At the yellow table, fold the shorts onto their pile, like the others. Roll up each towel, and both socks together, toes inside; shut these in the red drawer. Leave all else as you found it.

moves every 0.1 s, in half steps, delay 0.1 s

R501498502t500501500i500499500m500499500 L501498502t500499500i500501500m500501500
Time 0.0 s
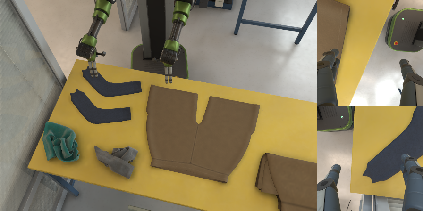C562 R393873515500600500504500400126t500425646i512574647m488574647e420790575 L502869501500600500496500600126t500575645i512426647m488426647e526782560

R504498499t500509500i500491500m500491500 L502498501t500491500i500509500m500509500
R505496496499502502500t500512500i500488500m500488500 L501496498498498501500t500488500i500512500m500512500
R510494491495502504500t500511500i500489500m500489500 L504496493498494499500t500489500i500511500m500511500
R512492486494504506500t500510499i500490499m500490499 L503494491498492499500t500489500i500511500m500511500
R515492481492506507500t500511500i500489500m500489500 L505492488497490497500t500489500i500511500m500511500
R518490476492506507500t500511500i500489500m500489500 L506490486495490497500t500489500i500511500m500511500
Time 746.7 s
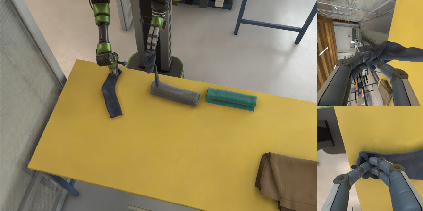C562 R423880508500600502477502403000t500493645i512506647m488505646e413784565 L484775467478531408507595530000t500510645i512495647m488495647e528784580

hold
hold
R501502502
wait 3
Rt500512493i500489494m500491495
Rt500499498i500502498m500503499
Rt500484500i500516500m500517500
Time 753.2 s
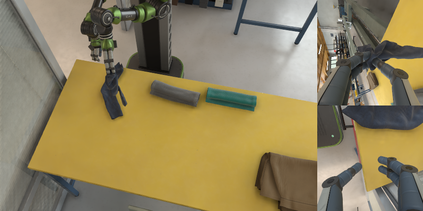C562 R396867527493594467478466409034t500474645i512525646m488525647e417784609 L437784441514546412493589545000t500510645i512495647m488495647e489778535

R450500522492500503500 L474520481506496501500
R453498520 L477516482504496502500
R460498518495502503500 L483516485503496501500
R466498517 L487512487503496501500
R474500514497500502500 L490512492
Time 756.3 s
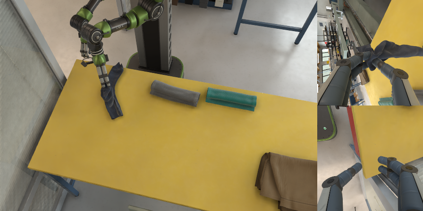C562 R381867532491591460479459411034t500474645i512525646m488525647e425783609 L429803435524554419485584551000t500510645i512495647m488494647e482773528

L495548515508496502500
L493546523508498502500
L490544533508498502500
L489542538508500502500
L487540544507502503500
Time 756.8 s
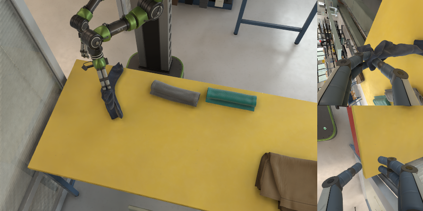C562 R381867532491591460479459411034t500474645i512525646m488525647e425783609 L427812439525558422483582555000t500510645i512495647m488494647e481773529

L490540544507502503500
L490540544507502503500
L489540542508504505500
L488538541507506503500
L488538541507506503500
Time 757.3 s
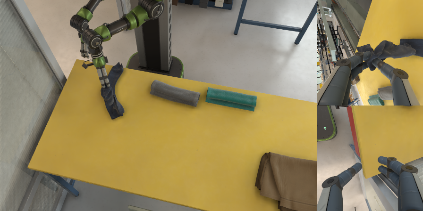C562 R381867532491591460479459411034t500474645i512525646m488525647e425783609 L424821447522562425483578560000t500510645i512495647m488495647e482774532

L486536542507508503500
L486534542507510503500
L486534542508510502500
L487534544508512502500
L488534545508512502500
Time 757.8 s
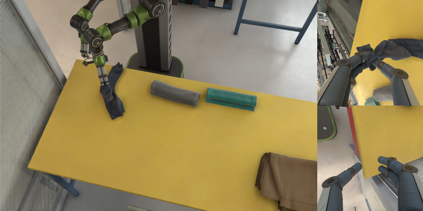C562 R381867532491591460479459411034t500474645i512525646m488525647e425783609 L420830457516567427486575565000t500510645i512495647m488495647e484777537

L491534546508512502500
L493532545508512502500
L493532545508512502500
L494532546507512500500
L492530548507512500500
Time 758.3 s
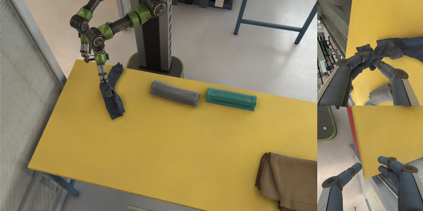C562 R381867532491591460479459411034t500474645i512525646m488525647e425783609 L418836465510570430490571570000t500510645i512495647m488495647e486778540

L495532548507514500500
L495532548510514501500
L496530550510514501500
L498530549510514501500
L501530547510514501500
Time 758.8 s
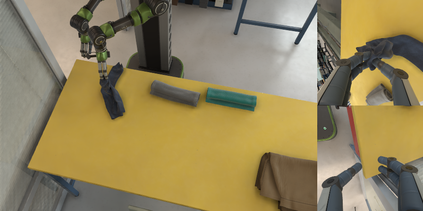C562 R381867532491591460479459411034t500474645i512525646m488525647e425783609 L416844476502575434498566575000t500510645i512495647m488495647e489780544

L504532547510514501500
L506530546510514501500
L510532546510512501500
L511532543512512500500
L512534542512512500500
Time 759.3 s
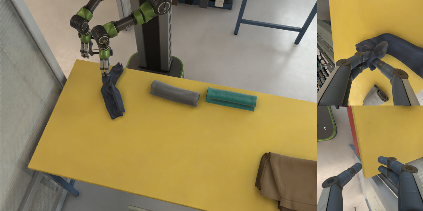C562 R381867532491591460479459411034t500474645i512525646m488525647e425783609 L417850485496579439505561579000t500510645i512495647m488495647e492781546

L513534544513512499500
L513534544513510499500
L512532542515510498500
L512532537515508498500
L511528533513508499500
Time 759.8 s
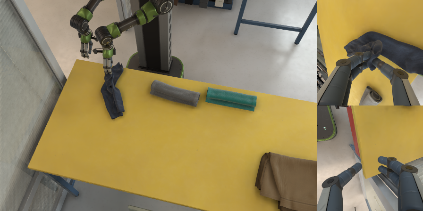C562 R381867532491591460479459411034t500474645i512525646m488525647e425783609 L419857493493585447512553584000t500510645i512495647m488495647e495783548

L509524530511506498500
L508518523509506499500
L506512517506504498500
L505506511
hold
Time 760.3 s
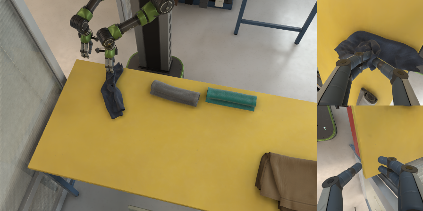C562 R381867532491591460479459411034t500474645i512525646m488525647e425783609 L420862498492588454516547587000t500510645i512495647m488495647e495783549

L502500503
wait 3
L501494497
L500488493497500499500
L498480485494498499500
L499472479492496498500
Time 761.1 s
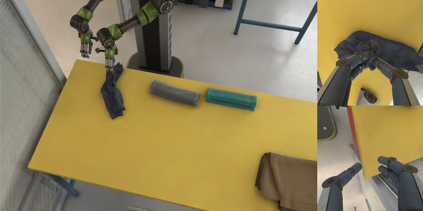C562 R381867532491591460479459411034t500474645i512525646m488525647e425783609 L420862498492588454516547587000t500510645i512495647m488495647e495783549

L497466473489496498500
L497458466487494499500
L497452462486492500500
L498446456484490501500
L499444453485490502500
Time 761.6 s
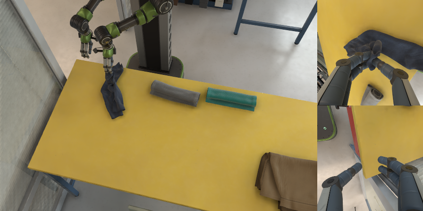C562 R381867532491591460479459411034t500474645i512525646m488525647e425783609 L419855492495585447514553584000t500510645i512495647m488495647e494782548

L499442451486488504500
L499442451488488507500
L502442451489486512500
L505444452491484515500
L507444451490482518500
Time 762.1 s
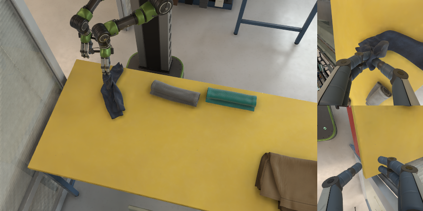C562 R381867532491591460479459411034t500474645i512525646m488525647e425783609 L419843481497579439505561579000t500510645i512495647m488495647e494782546

L508442450490478521500
L510442449488474522500
L513444449489472524500
L513444449487472525500
L513446449488472526500
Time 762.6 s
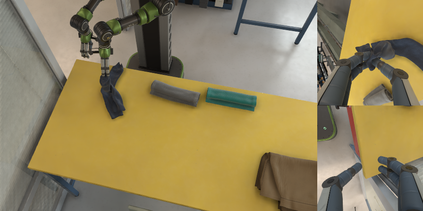C562 R381867532491591460479459411034t500474645i512525646m488525647e425783609 L420831470496574433483566573000t500510645i512495647m488495647e496782545

L513446449488472526500
L514446451489472524500
L513446454489474524500
L512444455491476527500
L510446456495480529500
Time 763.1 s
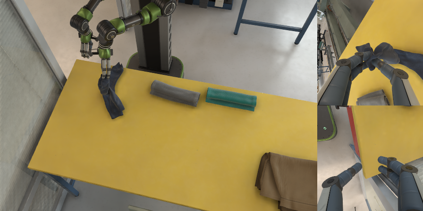C562 R381867532491591460479459411034t500474645i512525646m488525647e425783609 L423820459498567426457566562000t500510645i512495647m488494647e498783544

L512446455500482533500
L512444455501484535500
L513446456503486538500
L511448458504486540500
L512454459504486540500
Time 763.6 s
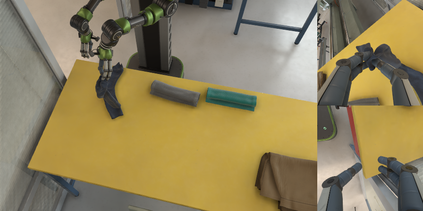C562 R381867532491591460479459411034t500474645i512525646m488525647e425783609 L425808450492565425435554554000t500510645i512495647m488494647e500783542

L509456459505486537500
L508462460504484536500
L508466460503482534500
L506472461504480533500
L504474462503478531500
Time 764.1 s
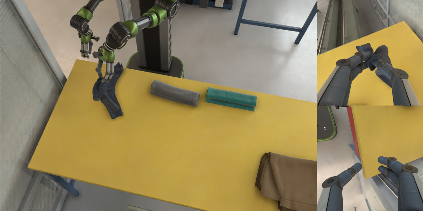C562 R381867532491591460479459411034t500474645i512525646m488525647e425783609 L426799440482564425416530546000t500510645i512495647m488495647e502782539

L504478465502478529500
L504482469502478525500
L503486475502482522500
L503488479502484518500
L502492485501488513500
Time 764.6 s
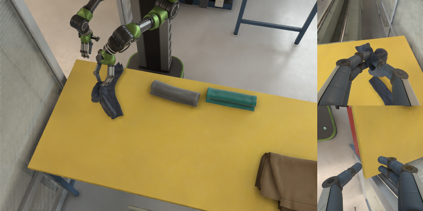C562 R381867532491591460479459411034t500474645i512525646m488525647e425783609 L427796433482562424406512533000t500510645i512495647m488495647e502782537

L502494489500490512500
hold
hold
hold
L501498502
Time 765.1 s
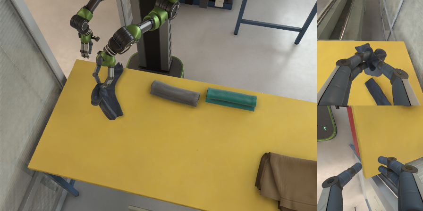C562 R381867532491591460479459411034t500474645i512525646m488525647e425783609 L427795431482561423404507528000t500510645i512495647m488495647e502782537

hold
hold
hold
hold
hold
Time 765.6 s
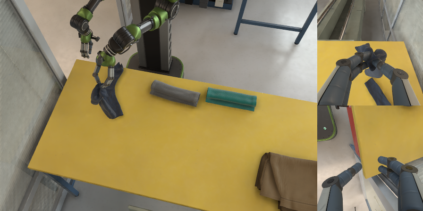C562 R381867532491591460479459411034t500474645i512525646m488525647e425783609 L427795430482561423404507528000t500510645i512495647m488495647e502782537

hold
hold
hold
hold
hold
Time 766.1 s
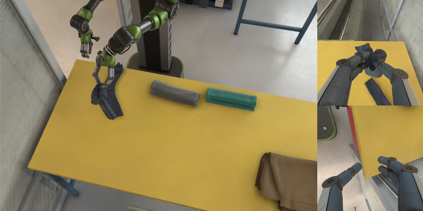C562 R381867532491591460479459411034t500474645i512525646m488525647e425783609 L427795430482561423404507528000t500510645i512495647m488495647e502782537

hold
hold
hold
hold
hold
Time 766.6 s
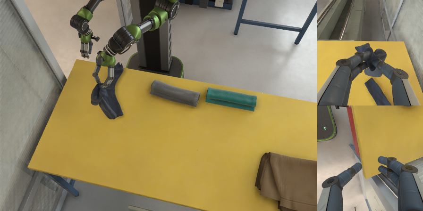C562 R381867532491591460479459411034t500474645i512525646m488525647e425783609 L427795430482561423404507528000t500510645i512495647m488495647e502782537

hold
hold
hold
hold
L503504505
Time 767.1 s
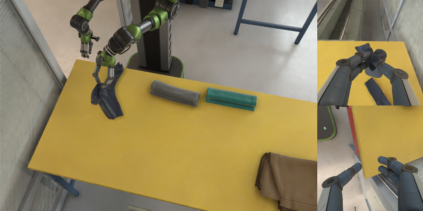C562 R381867532491591460479459411034t500474645i512525646m488525647e425783609 L427795430482561423404507528000t500510645i512495647m488495647e502782537

L504508510
L505514516502500499500
L506518520
L505524527502500499500
L506528532503500501500
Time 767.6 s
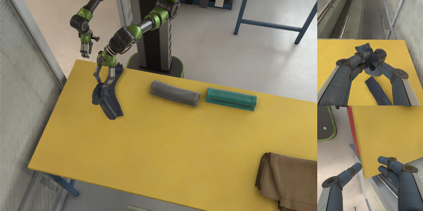C562 R381867532491591460479459411034t500474645i512525646m488525647e425783609 L428797433482562424404507528000t500510645i512495647m488495647e503782539

L506534536504500500500
L506538539
L504542540503500498500
L501542539503500498500
L497542540505502497500
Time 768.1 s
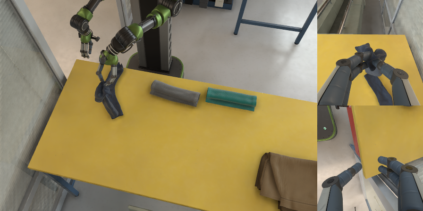C562 R381867532491591460479459411034t500474645i512525646m488525647e425783609 L428805440483564425404507528000t500510645i512495647m488495647e506784544

L493542542507502496500
L486542542507504496500
L485542543507504496500
L482542542506504494500
L479540542506506491500
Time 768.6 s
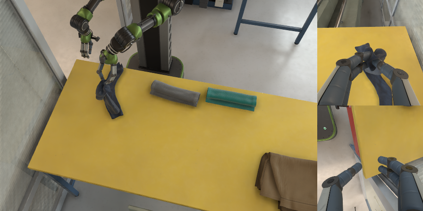C562 R381867532491591460479459411034t500474645i512525646m488525647e425783609 L426815448483568428405508530000t500510645i512495647m488495647e507785548

L481538541506506491500
L481536541505508492500
L482538540502510489500
L482536540501514487500
L483536537501516483500
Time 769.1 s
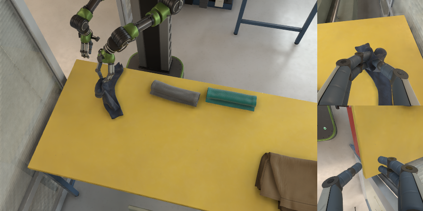C562 R381867532491591460479459411034t500474645i512525646m488525647e425783609 L421823457484571431408514536000t500510645i512495647m488495647e507785550

L481536538500520481500
L483534537499522479500
L483534537498524478500
L485532536497526476500
L488532536498526475500
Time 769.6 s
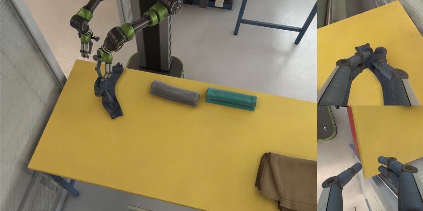C562 R381867532491591460479459411034t500474645i512525646m488525647e425783609 L417831464485573433417527549000t500510645i512495647m488495647e506785550

L489530535499526477500
L491528534499524479500
L493526533499524479500
L494524532499524479500
L497524528499522479500
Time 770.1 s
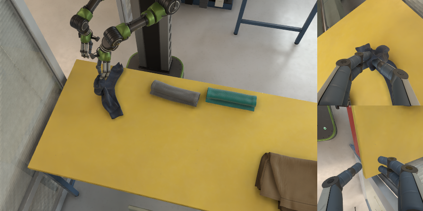C562 R381867532491591460479459411034t500474645i512525646m488525647e425783609 L415837471485575435433540562000t500510645i512495647m488495647e503785549

L497522528499522479500
L497520528499522479500
L497520528498524478500
L498520530496524479500
L498520530497524481500
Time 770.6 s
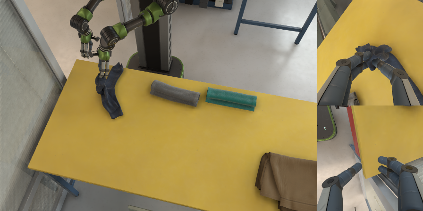C562 R381867532491591460479459411034t500474645i512525646m488525647e425783609 L413842477486576437451550571000t500510645i512495647m488495647e501784549

L501520528499524479500
L501518528500524481500
L502520529502522480500
L505522530503522482500
L506524532503522482500
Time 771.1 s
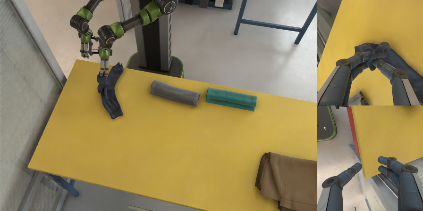C562 R381867532491591460479459411034t500474645i512525646m488525647e425783609 L413847482486578439471556578000t500510645i512495647m488495647e499784549

L509526532504524483500
L510528534505524482500
L511530536507522481500
L512532537509522480500
L513534539510522482500
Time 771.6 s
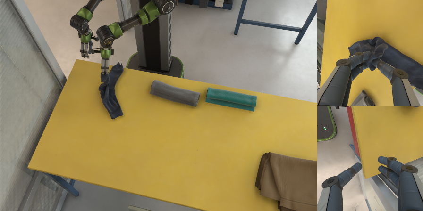C562 R381867532491591460479459411034t500474645i512525646m488525647e425783609 L415853489487582444492555583000t500510645i512495647m488495647e497783549

L515534538510520482500
L514532536509518485500
L513528532508514486500
L513524527507512489500
L511518521505510490500
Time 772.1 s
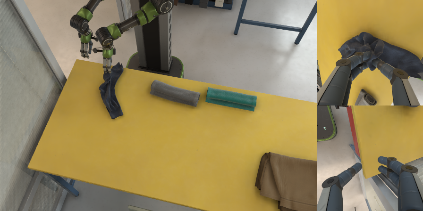C562 R381867532491591460479459411034t500474645i512525646m488525647e425783609 L417860496490587451510550586000t500510645i512495647m488495647e495783549

L509514518505508492500
hold
hold
L502500503
hold
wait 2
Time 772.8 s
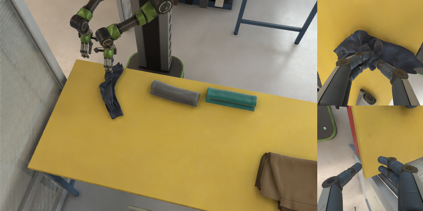C562 R381867532491591460479459411034t500474645i512525646m488525647e425783609 L418862499492588454515547587000t500510645i512495647m488495647e494782548

L503502505502500499500
L504504507
L507508512503500498500
L510510515504502500500
L512514519506502498500
L512516519509502499500
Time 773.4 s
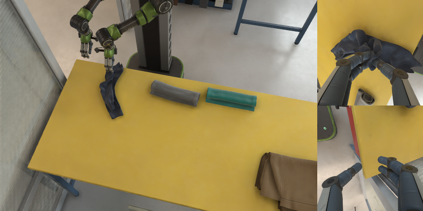C562 R381867532491591460479459411034t500474645i512525646m488525647e425783609 L419864501492589456516545588000t500510645i512495647m488495647e494782549

L510518520509502499500
L510518520509500499500
L510518520509500499500
L512516519511502498500
L511516517511502498500
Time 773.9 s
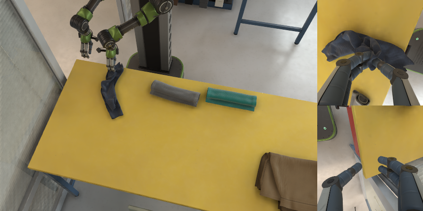C562 R381867532491591460479459411034t500474645i512525646m488525647e425783609 L421868505493592462517539591000t500510645i512495647m488495647e494783549

L510516515511502498500
L508516516512502497500
L507516515512502497500
L507514515512502497500
L506516513512502497500
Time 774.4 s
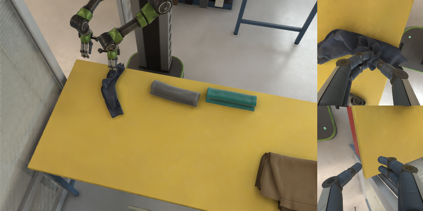C562 R381867532491591460479459411034t500474645i512525646m488525647e425783609 L422872508494595470519531593000t500510645i512495647m488495647e493782548

L506516513512504497500
L507516512512504497500
L507514512512502497500
L506512510512502497500
L505510508511502498500
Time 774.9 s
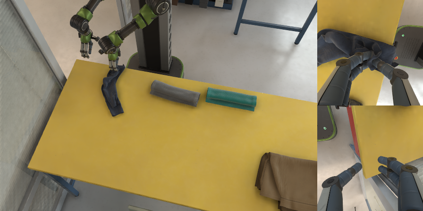C562 R381867532491591460479459411034t500474645i512525646m488525647e425783609 L423875511496598479522521595000t500510645i512495647m488495647e490781545

L504508507509502499500
hold
hold
hold
hold
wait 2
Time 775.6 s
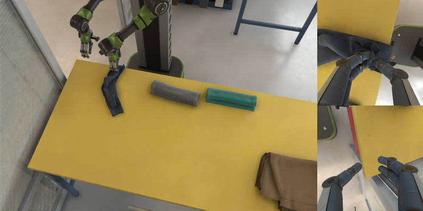C562 R381867532491591460479459411034t500474645i512525646m488525647e425783609 L423876512496598483522517596000t500510645i512495647m488495647e488780544

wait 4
Lt500486493i500510495m500510495
Lt500497497i500499498m500499498
Lt500509500i500487500m500488500
Lt500512500i500485500m500485500
Lt500513501i500484501m500485500
Lt500507500i500491500m500491500
Lt500502500i500497500m500497500
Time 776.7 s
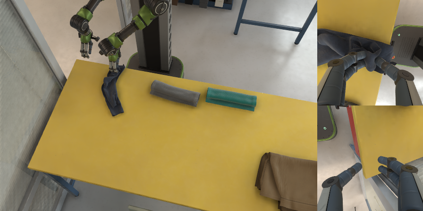C562 R381867532491591460479459411034t500474645i512525646m488525647e425783609 L424876512496598483522517596022t500520645i512482646m488482646e488780544

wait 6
L502498499
hold
hold
hold
hold
L500498500
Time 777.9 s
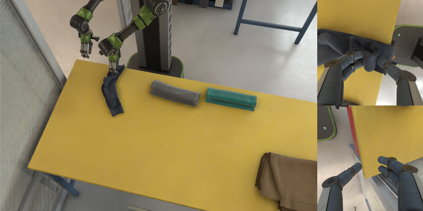C562 R381867532491591460479459411034t500474645i512525646m488525647e425783609 L423876511496598483522517596027t500522645i512478646m488479646e488780543

L500496500
L502494499
L502492499
L502490499t500497499i500502499m500503499
L502488499t500492498i500506499m500506499
L502484499t500488496i500509497m500509497
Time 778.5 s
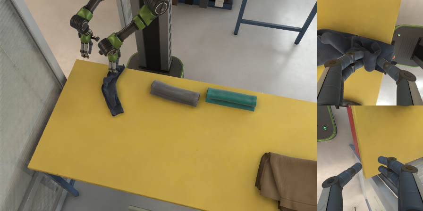C562 R381867532491591460479459411034t500474645i512525646m488525647e425783609 L423875511496598483523517596024t500521645i512479646m488480646e488780543

L504480500t500491497i500507498m500507498
L504476500497500499500t500496499i500504499m500504499
L506472498t500501501i500500501m500500501
L506470498496500500500t500503502
L508470497t500503502i500498501m500499501
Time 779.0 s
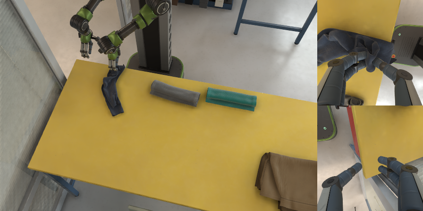C562 R381867532491591460479459411034t500474645i512525646m488525647e425783609 L424870510496598482523519596011t500513643i512486645m488486645e491781545

L510470496496500500500t500503502i500499501m500499501
L511470495496500500500i500499501
L519470493496500500500
L526468486494500502500
L540466477494500502500t500506501i500495501m500495501
